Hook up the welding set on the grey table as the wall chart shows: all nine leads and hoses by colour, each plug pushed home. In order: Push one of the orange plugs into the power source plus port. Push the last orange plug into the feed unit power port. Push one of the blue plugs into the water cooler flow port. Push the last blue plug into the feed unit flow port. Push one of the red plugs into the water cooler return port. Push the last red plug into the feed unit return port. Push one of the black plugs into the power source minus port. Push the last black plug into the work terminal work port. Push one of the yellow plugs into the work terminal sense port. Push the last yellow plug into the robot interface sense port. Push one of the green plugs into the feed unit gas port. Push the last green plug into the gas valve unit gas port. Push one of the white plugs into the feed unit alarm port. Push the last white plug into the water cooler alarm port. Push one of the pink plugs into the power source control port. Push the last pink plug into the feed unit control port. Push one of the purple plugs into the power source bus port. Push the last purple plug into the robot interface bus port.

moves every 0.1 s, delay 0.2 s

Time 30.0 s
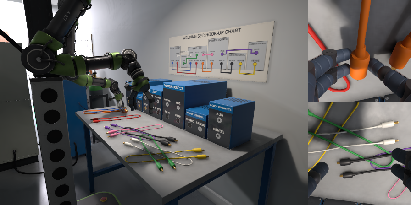C513 R485556456503600505421500561084t500449646i512550647m488550647e397500418 L439594604528596497500503600019t500518644i512482646m488482646e368516525

L550487450500486500500t500476489i500521492m500521492
L551494449500485499500
L551499447500484499500
L551501447500484500500m500521491
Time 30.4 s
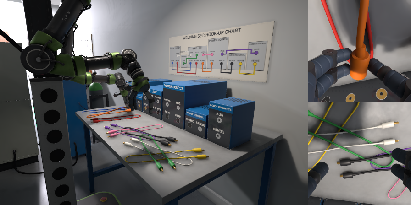C513 R485556456503600505421500561084t500449646i512550647m488550647e397500418 L455586588528596503484502599018t500518644i512482646m488482646e367517532

L551502446500484500500
L551502446500484500500
L551501446500484500500
L551501447500485501500
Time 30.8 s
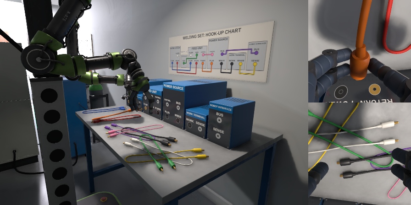C513 R485556456503600505421500561084t500449646i512550647m488550647e397500418 L473587570528596510465501594018t500518644i512482646m488482646e381518538

L552502448499486501500
L552503451499488501500
L551507463499490501500
L548512477500493500500
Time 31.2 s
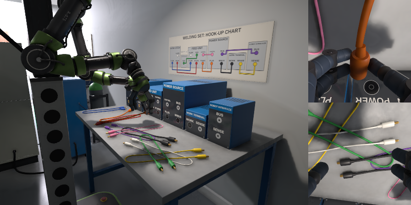C513 R486556456503600505421500561084t500449646i512550647m488550647e397500418 L491588552525596515449500586018t500518644i512482646m488482646e405515536

L539514493500496500500
L528514503
L515509506
L506504504
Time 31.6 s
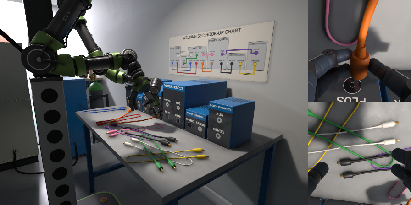C513 R486556456503600505421500561084t500449646i512550647m488550647e397500418 L507592545523596518442499582018t500518644i512482646m488482646e426506532

hold
hold
hold
hold
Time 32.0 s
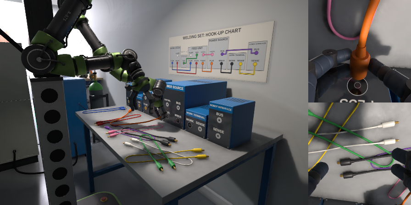C513 R486556456503600505421500561084t500449646i512550647m488550647e397500418 L510594546523596517442499582018t500518644i512482646m488482646e429505532

hold
hold
L498498501
hold
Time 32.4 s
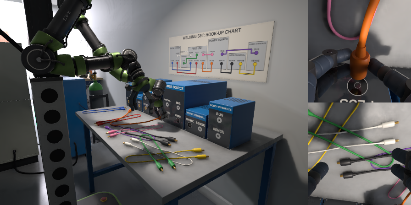C513 R486556456503600505421500561084t500449646i512550647m488550647e397500418 L510594546523596517442499582018t500518644i512482646m488482646e429505532

hold
L498499500
hold
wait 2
L503499502500500499500
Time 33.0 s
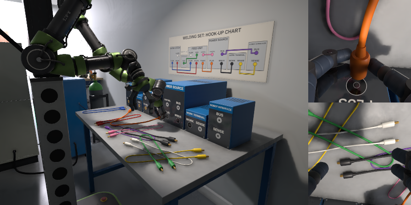C513 R486556456503600505421500561084t500449646i512550647m488550647e397500418 L509594547523596517442499582018t500518644i512482646m488482646e428505532

L506499504500500498500
L508499506
L508499507501500499500
L509499507501500499500
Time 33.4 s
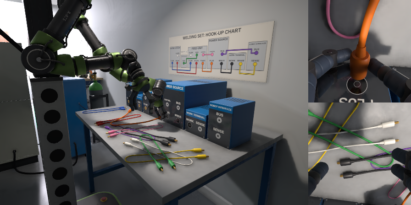C513 R486556456503600505421500561084t500449646i512550647m488550647e397500418 L511594547525595517442500582018t500518644i512482646m488482646e430504533

L509498507
L509498507
L509498507
L510497508
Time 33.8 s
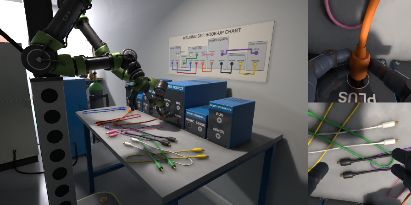C513 R486556456503600505421500561084t500449646i512550647m488550647e397500418 L514594550525595518443500582018t500518644i512482646m488482646e434502533

L510497508
L510496507t500477490i500521491
L510497507
hold
